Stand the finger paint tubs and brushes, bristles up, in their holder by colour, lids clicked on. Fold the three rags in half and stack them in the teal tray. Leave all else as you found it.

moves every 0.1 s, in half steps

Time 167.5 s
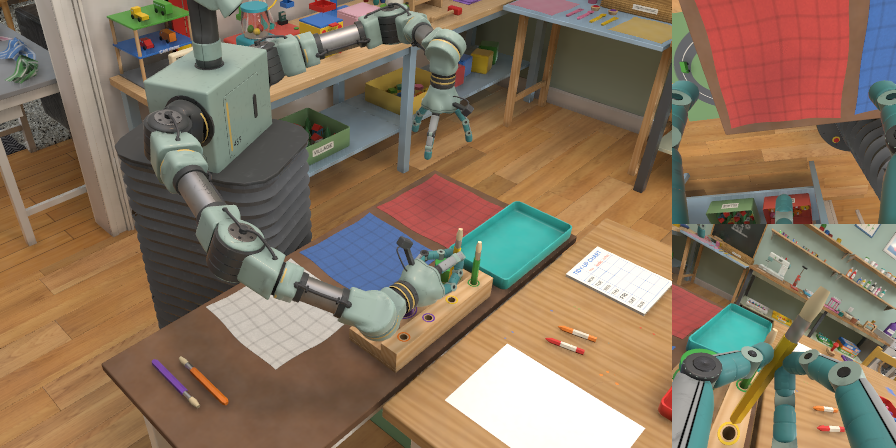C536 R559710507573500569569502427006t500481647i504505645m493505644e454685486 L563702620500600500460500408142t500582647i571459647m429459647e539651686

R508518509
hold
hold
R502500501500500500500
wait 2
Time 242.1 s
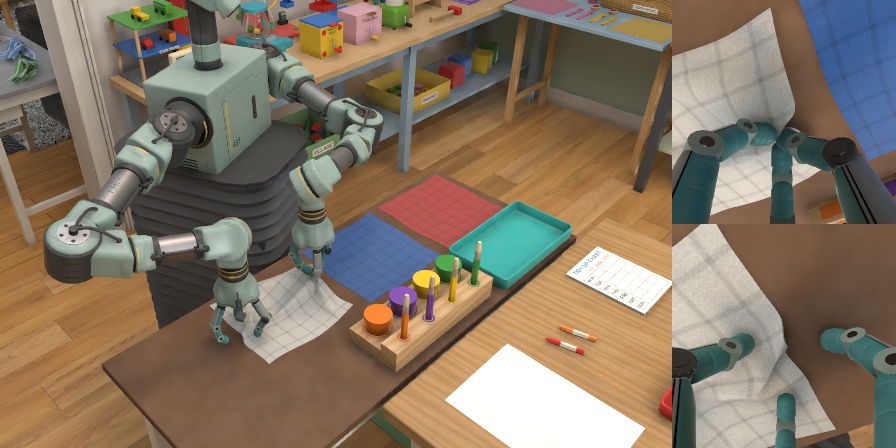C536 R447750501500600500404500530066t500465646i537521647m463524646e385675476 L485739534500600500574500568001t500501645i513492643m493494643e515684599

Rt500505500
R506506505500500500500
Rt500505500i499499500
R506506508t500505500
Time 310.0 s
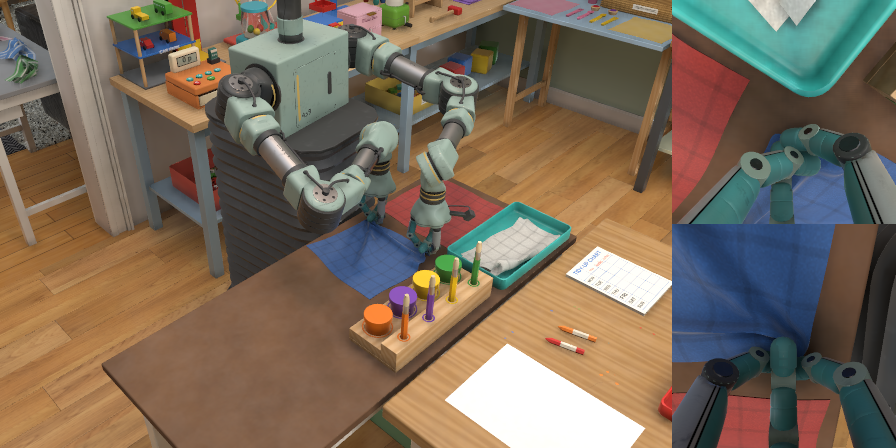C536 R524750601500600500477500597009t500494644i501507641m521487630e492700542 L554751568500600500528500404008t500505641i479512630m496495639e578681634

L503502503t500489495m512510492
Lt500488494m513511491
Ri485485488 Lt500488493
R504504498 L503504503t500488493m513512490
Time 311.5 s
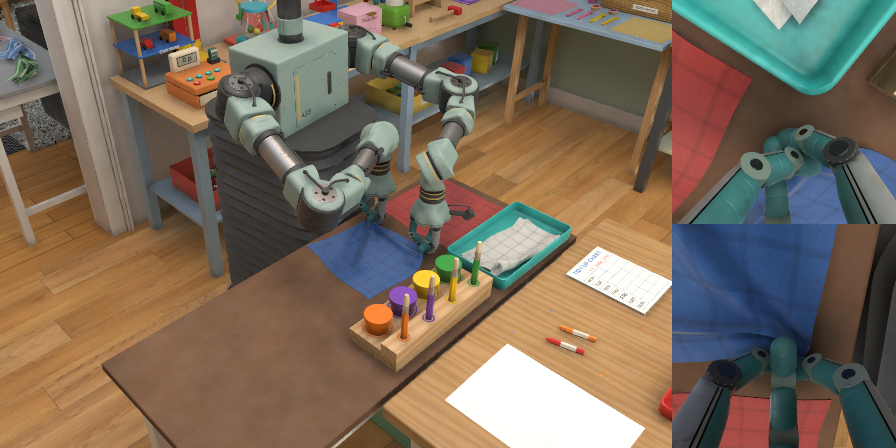C536 R525750600500600500477500597009t500495644i501508642m521487630e492700542 L554750568500600500528500404007t500502643i479512629m502492640e579681635

hold
L502504501
R503502500 L503502500
hold
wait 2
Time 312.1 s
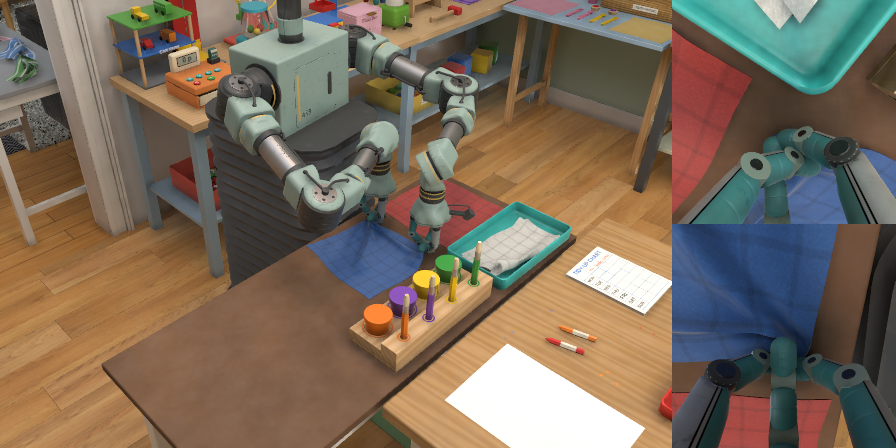C536 R525750600500600500477500597009t500495644i501509642m521487630e492699541 L554750568500600500528500404007t500501643i479512629m502491641e579680635

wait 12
Lt500487491
hold
hold
hold
Ri485483486 Lm510516489
hold
hold
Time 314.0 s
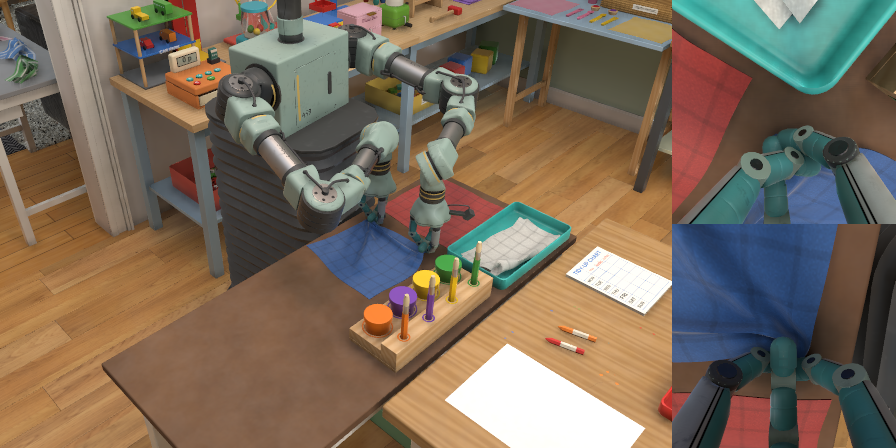C536 R525750600500600500477500597009t500495644i501508642m521487630e492699541 L554750568500600500528500404007t500502643i479512629m503492640e579680635

hold
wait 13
R502494501 L502494501
R502486501 L502486501
R501478498 L500480500
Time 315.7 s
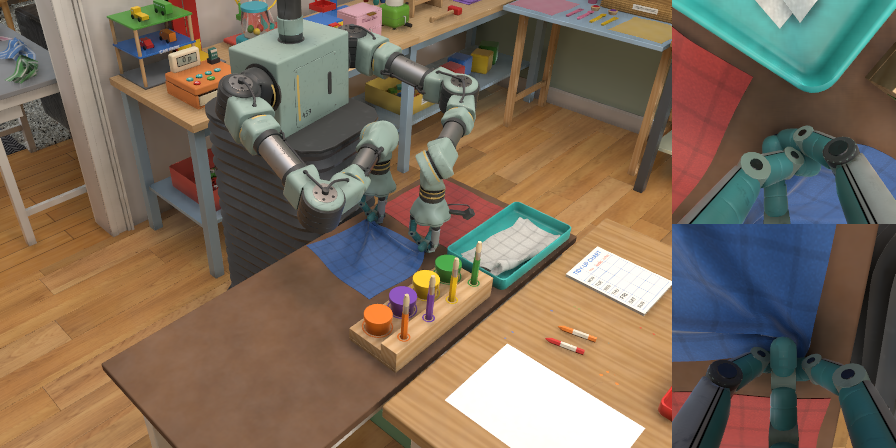C536 R525749600500600500477500597009t500495644i501509642m521487630e492699541 L554749568500600500528500404007t500502643i479512629m503492640e579680635

R501478498 L501478498
R501478498 L501478498
R501478498 L501478498
R501478498 L501478498
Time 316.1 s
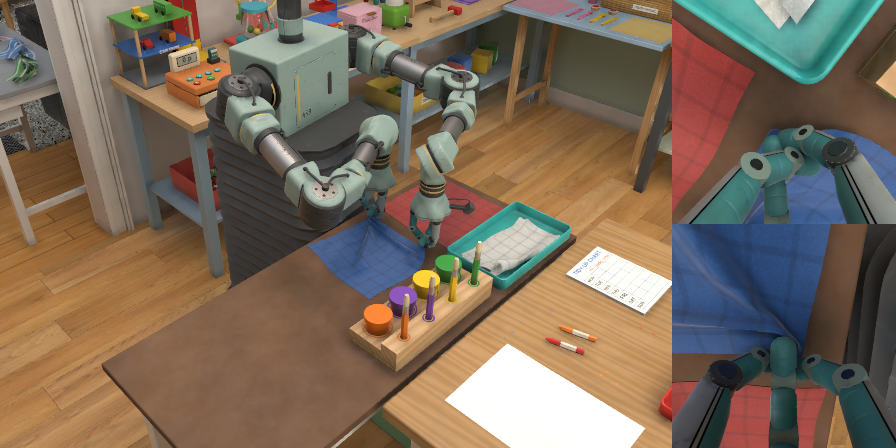C536 R524746600500600500477500597009t500495644i501509642m521487630e493696541 L554746568500600500528500404007t500502643i479512629m503492640e579677634

R501478498 L501478498
hold
hold
Lt500507504i525486517m485501507
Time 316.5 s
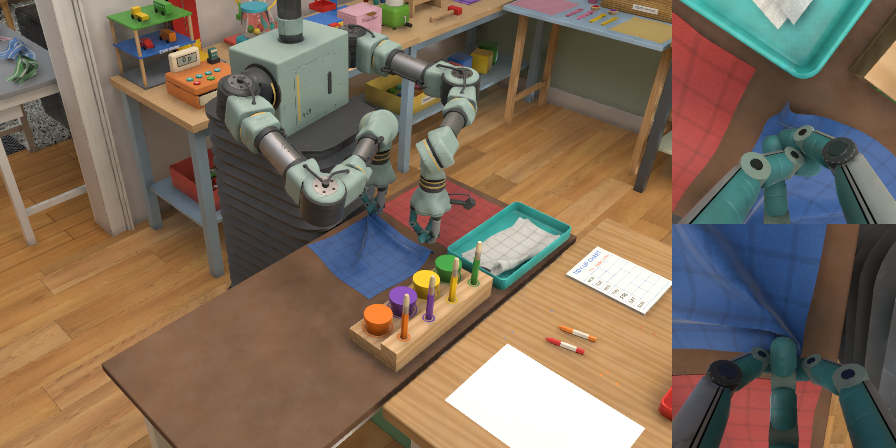C536 R524742600500600500477500597009t500495644i501509642m521487630e493694540 L554742568500600500528500404007t500501643i479512629m504492640e579675634

Lt500508504m484500507
hold
Lt500502500i515493509m494500501
Lt500498499i512495508m500502499
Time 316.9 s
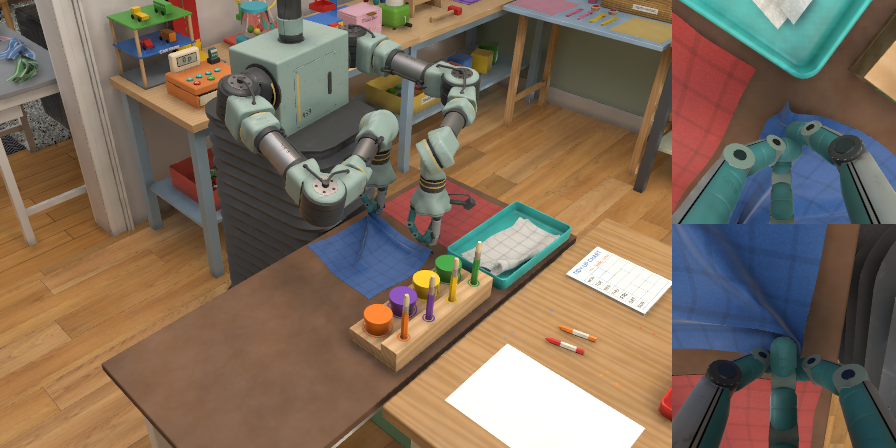C536 R524742600500600500477500597009t500496644i501509642m521487630e493694540 L554743568500600500528500404007t500511648i492502640m488490647e579675634

Lt500495496i507498504m504505497
Lt500495497m505505497
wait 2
Lt500498500i510496507m501502500
Li515494507m502503500
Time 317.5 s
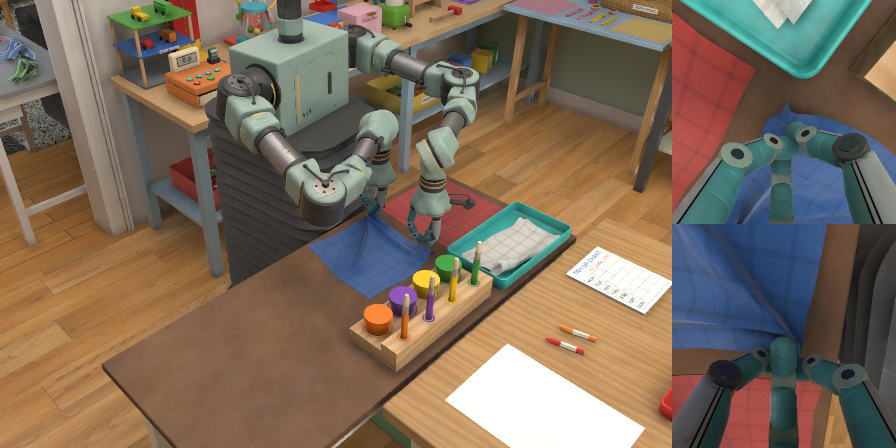C536 R524742600500600500477500597009t500495644i500509642m521487630e493694540 L554743568500600500528500404006t500511648i494501641m488490647e579675634

L503500500500504500500t500509499i524489506m495499499
L503500500500510500500t500516498i528486505m488495499
L501500498500518500500t500523499i528485502m482491499
L501502498500524500500m484493501
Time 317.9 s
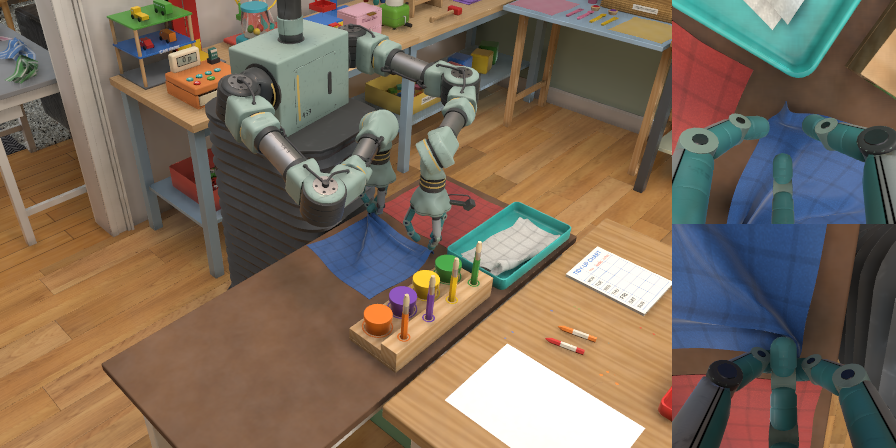C536 R524742600500600500477500597009t500495644i500509642m521487630e493694540 L554742568500600500524500403033t500526646i520489646m479486646e579675634

L503502497500526500500
L504502498500528500500
L503502497500528500500
L501502498500528500500
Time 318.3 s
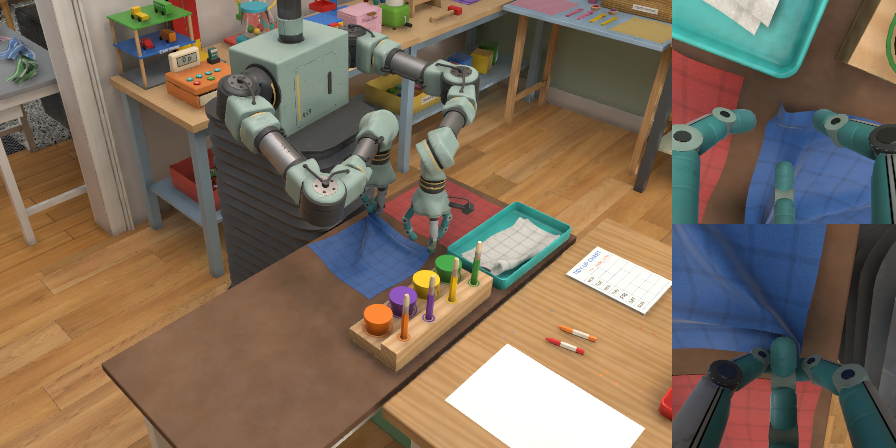C536 R524742600500600500477500597009t500495644i500509642m521487630e493694540 L554743567500600500508500400054t500535647i530482646m469483647e579674634

L501502498500526500500
L503502500500526500500
L504504498499526502500
L503504497499528502500
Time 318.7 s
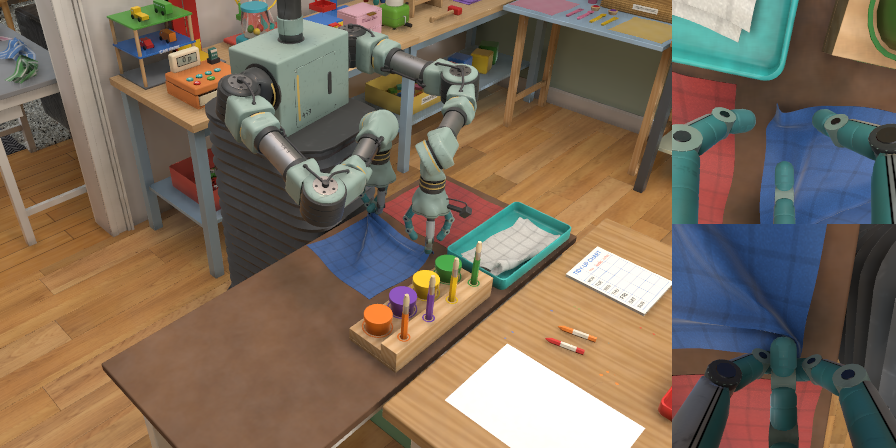C536 R524742600500600500477500597009t500496644i500509642m521487630e493694540 L554743567500600500490500401055t500535647i530482646m469483647e578673633

L503504497500526500500
L501502498500526500500
L503502500500526500500
L503502500500528500500
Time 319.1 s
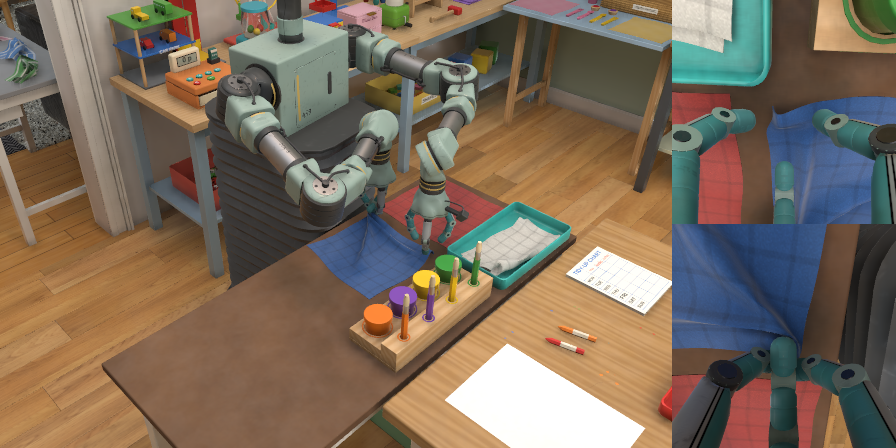C536 R524742600500600500477500597009t500495644i500509642m521487630e493694540 L553743567500600500474500403055t500535647i530482646m469483647e578672633

L504502498500528500500
L503502497500528500500
L503502497500526500500
L501502498500524500500
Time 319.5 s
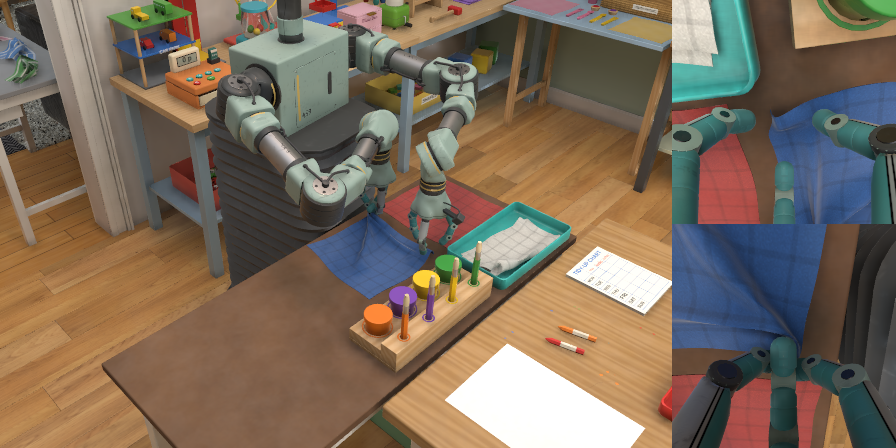C536 R524742600500600500477500597009t500495644i500509642m521487630e493694540 L554743566500600500459500409055t500535647i530482646m469483647e577672632

L501502498500522500500
L503502500500518500500
L503506500500514500500
L503514500
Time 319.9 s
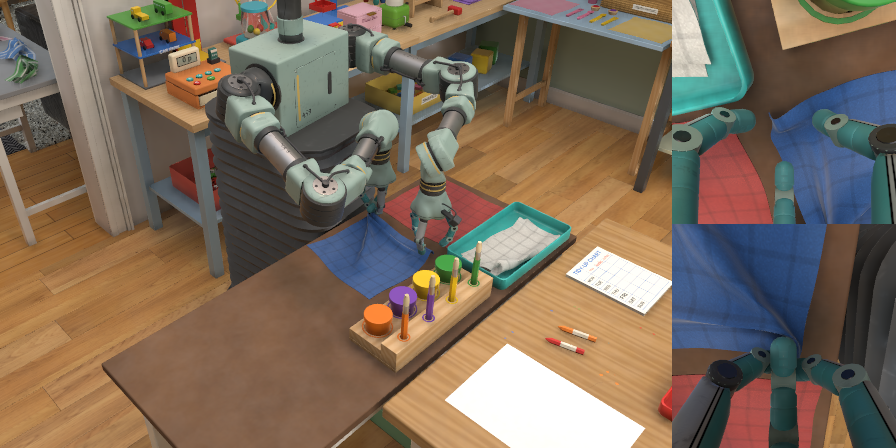C536 R524742600500600500477500597009t500495644i500509642m521487630e493694540 L554743566501600500450500413055t500535647i530482646m469483647e577671632

L502522501
L502526501
L503524500
L503520500
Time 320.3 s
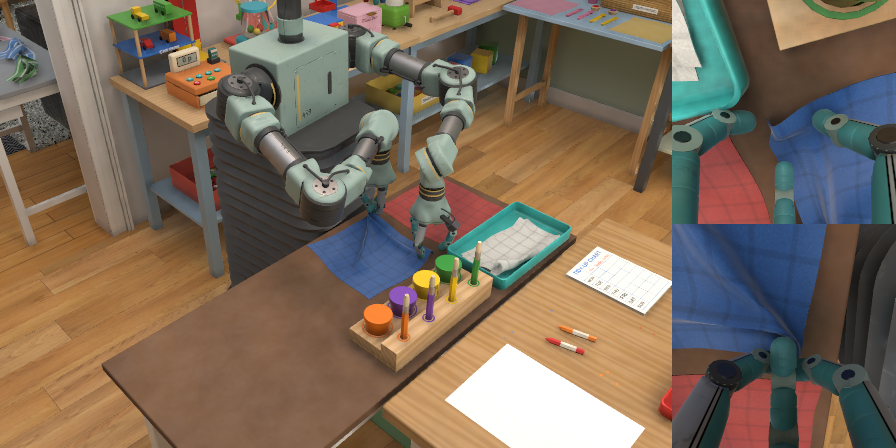C536 R524742600500600500477500597009t500496644i500509642m521487630e493694540 L553747566501600500449500414054t500535647i529482646m469483647e577673632

L503520500
L503518500
L503516500i502500501
L503510500
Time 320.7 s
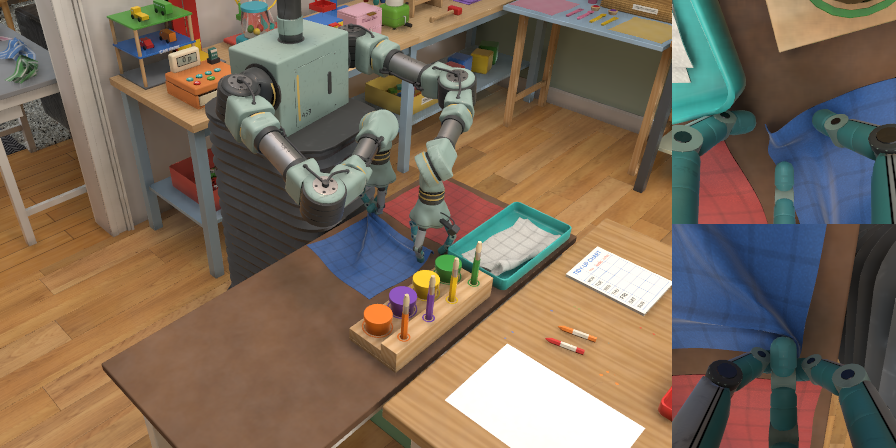C536 R524742600500600500477500597009t500495644i500509642m521487630e493694540 L553749566501600500449500414054t500535647i530482647m469483647e577675632

L503510500i502501501
Li502501500
Li502501500
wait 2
L503510503t500495500i496503500m504502500
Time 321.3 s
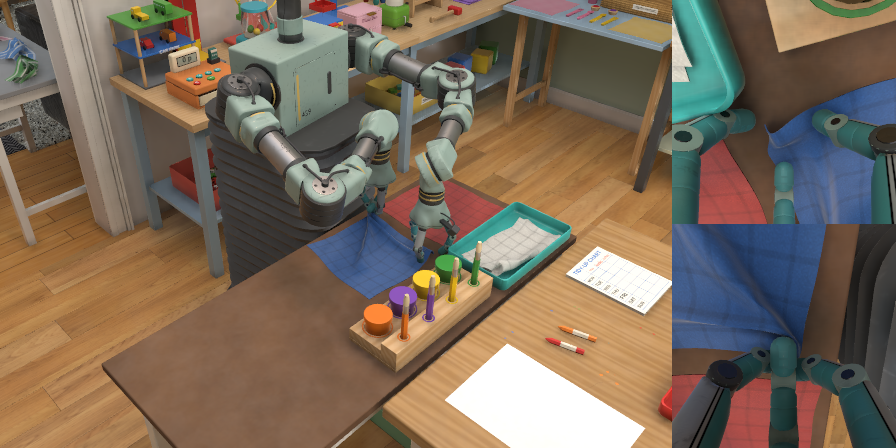C536 R524742600500600500477500597009t500495644i500509642m521487630e493694540 L553750566500600500449500414055t500535647i531482647m469482646e576675631

L502510504
L500510506t500495500i495503500
L500510506t500494500i495503500
L500510506500500500500t500494500i495503500m504503500
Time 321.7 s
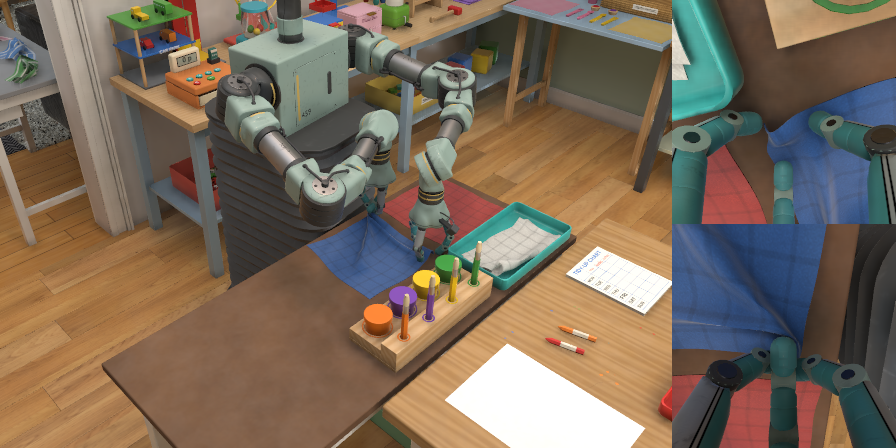C536 R524742600500600500477500597009t500495644i500509642m521487630e493694540 L553750566500600499449500414048t500532647i526486647m471483646e577675632

L499510507t500499499i495503499
L501510508i495503500m499500500
L498510509i495502500m499500500
L499508507i496502500
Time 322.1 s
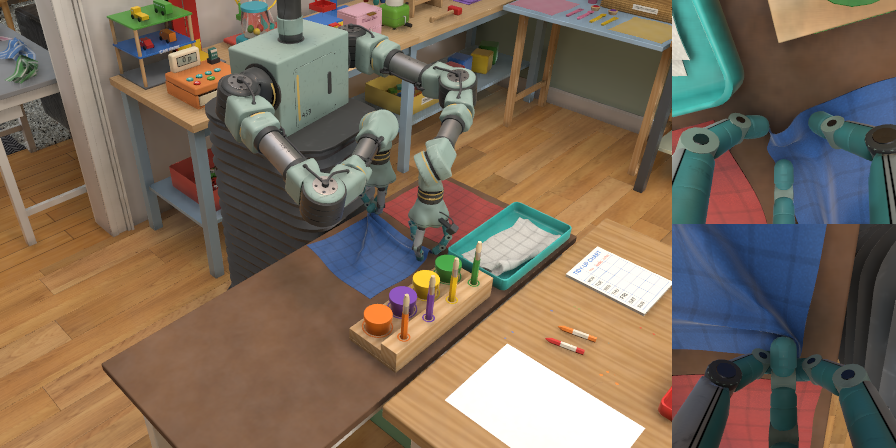C536 R524742600500600500477500597009t500496644i500509642m521487630e493694540 L553750567500600499449500414042t500532646i520489647m473484646e577675632

L498508509t500501500i495502500
L498508509
L496508510i494502500
L495508509i494502499
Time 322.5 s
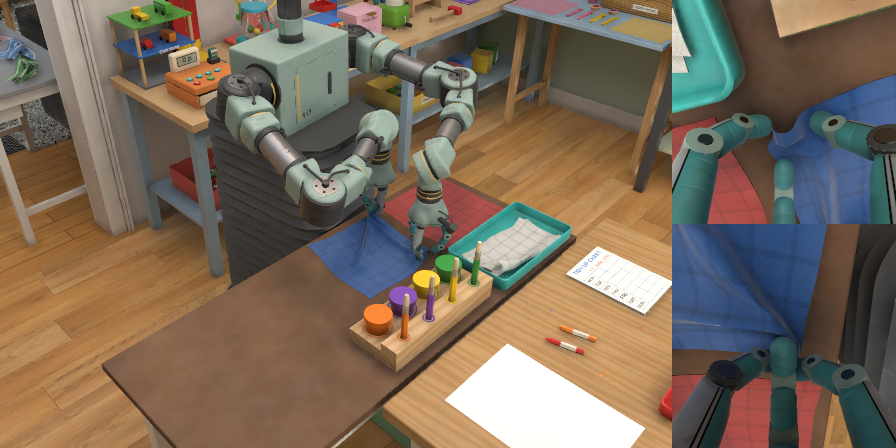C536 R524742600500600500477500597009t500495644i500509642m521487630e493694540 L553750567501600499449500414041t500533646i519491647m473484646e578675633

L495508509i493502499
L495510509i493502499
L495508509i494502500
L496508510i495502500
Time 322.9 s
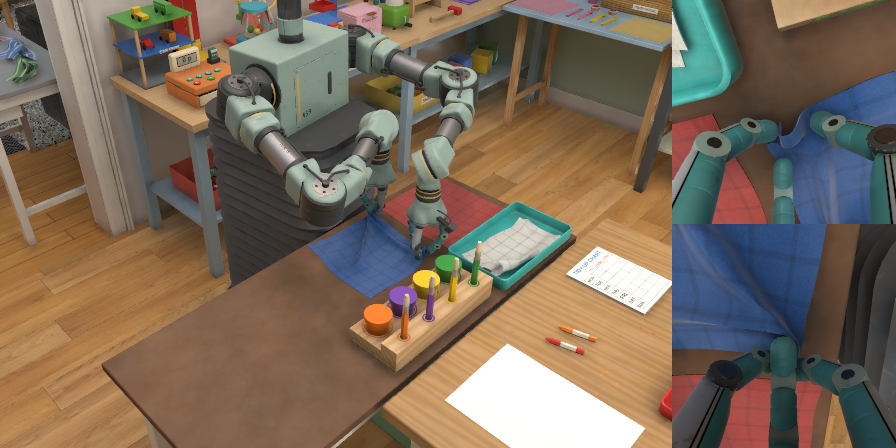C536 R524742600500600500477500597009t500495644i500509642m521487630e493694540 L552750568501600499449499414036t500533646i512493647m474484645e578675633

L496508510t500501500i495502500
L495508509i494502499
L495510509i493502499
Li493502499
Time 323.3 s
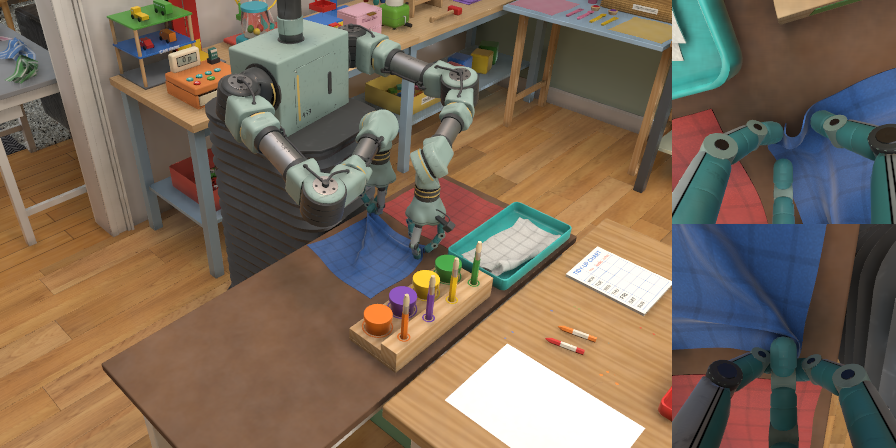C536 R524742600500600500477500597009t500495644i500509642m521487630e493694540 L551750569501600499449500414033t500534646i508496647m474484645e578675634

L498508506i495502500
Lt500501500i495502500
Li495502500
Li494502499
Lt500497499i493502496m503502499
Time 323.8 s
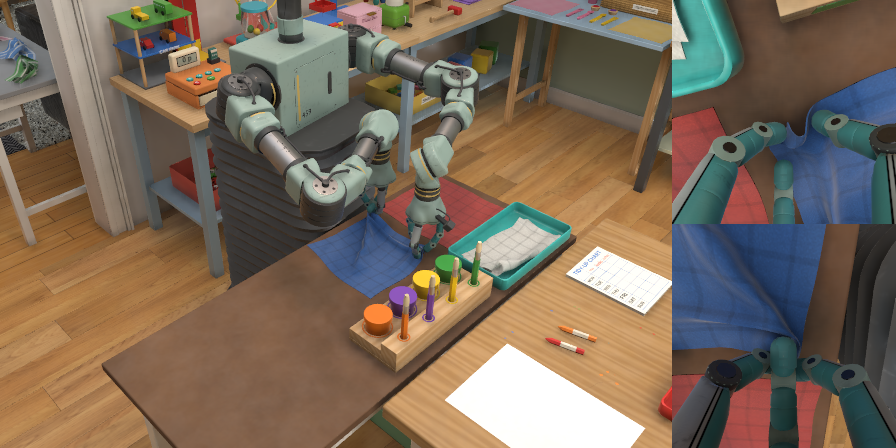C536 R524742600500600500477500597009t500496644i500509642m521487630e493694540 L552749569501600499449500414034t500535646i507498648m472483646e579675634

Lt500488497i483508489m514509495
Lt500481493i475513480m524514489
Lt500480493i478512481m524515488
Lt500485495i485508488m517510491
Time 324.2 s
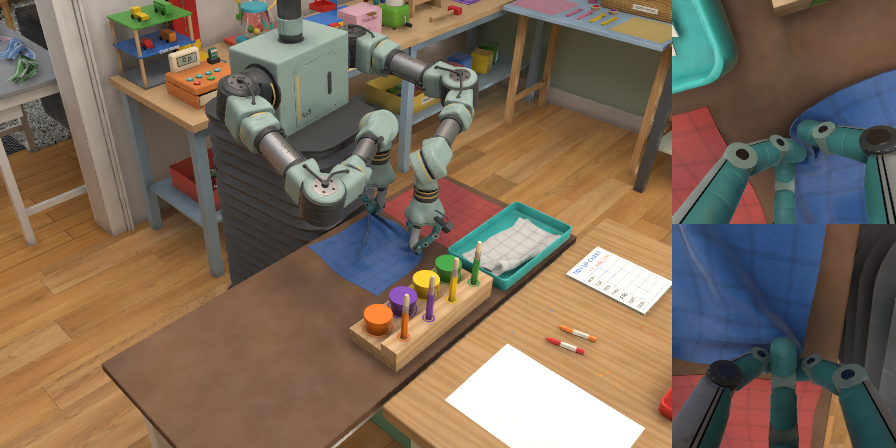C536 R524743600500600500477500597009t500495644i500509642m521487630e493694540 L551751570500600500449500414015t500518641i489508635m487494640e578676634

Li489505493m513506495
Lt500491497m514506494
Lt500490496m516507493
Lt500486495i490504491m518509491
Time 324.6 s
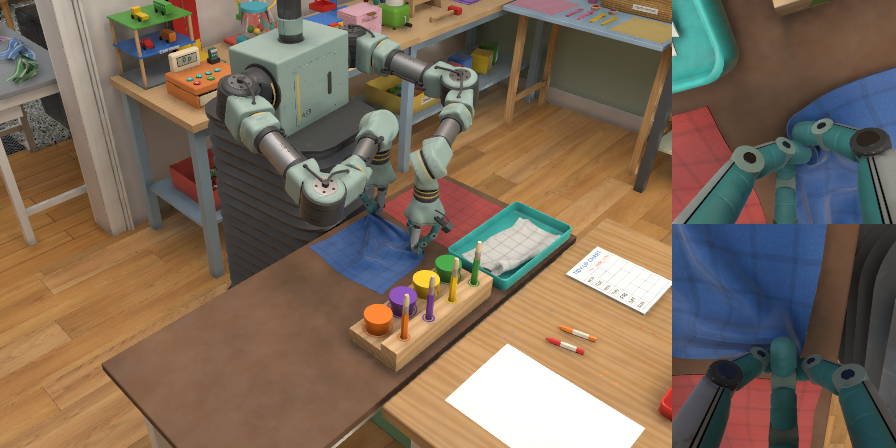C536 R524742600500600500477500597009t500495644i500509642m521487630e493694540 L551750570500600500449500414014t500517643i487509637m488495641e578675634

Lt500485495m519509491
Lt500485494i489504490m519510490
Lt500486493
Lm519511488
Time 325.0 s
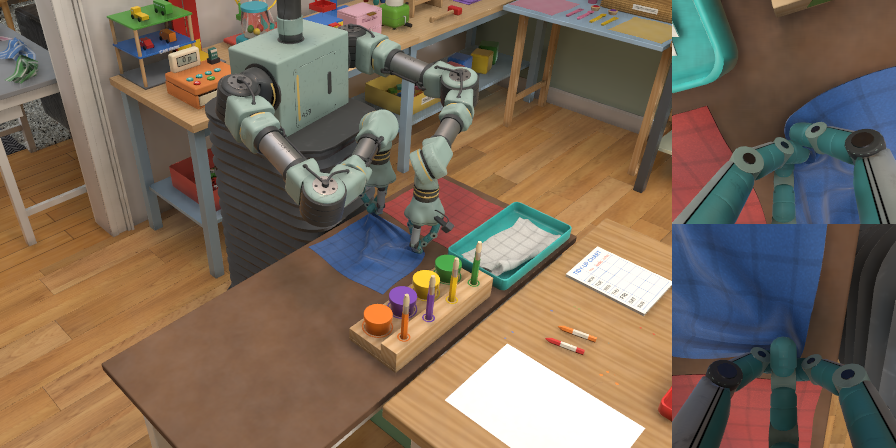C536 R524742600500600500477500597009t500495644i500509642m521487630e493694540 L551750570500600500449500414011t500514644i488508638m490494643e579675634

R503500500 L504498501i489506489
R503498500 L504490501
R503496500 L503484500
L503480500t500487493
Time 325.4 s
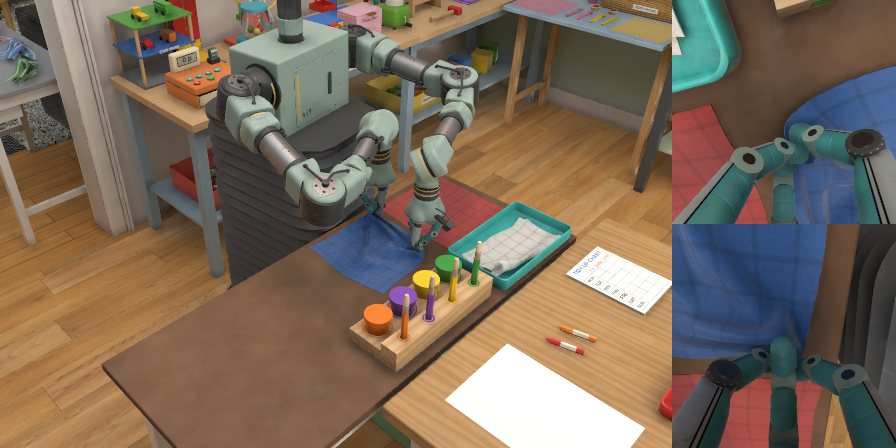C536 R524742600500600500477500597009t500496644i500509642m521487630e493694540 L551749570500600500449500414011t500514643i487507638m490494643e579674634

R502496501 L500480500
R502494501 L500478500
R503492500 L500476500
R501490498 L501474498
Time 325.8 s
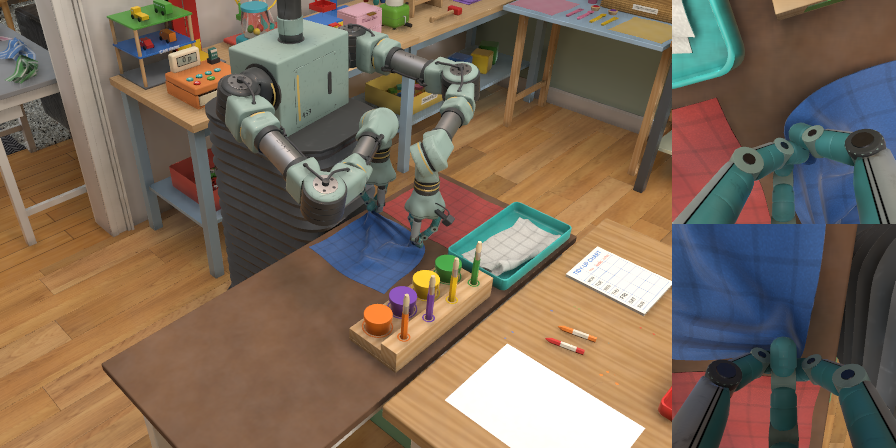C536 R524741600500600500477500597009t500495644i500509642m521487630e493693540 L551745570500600500449500414011t500514643i487507638m490494643e579672634

R500486497 L500472497
R498484496 L498472496
R498482496 L498472496e488484487
R498482496 L498472496e488488487
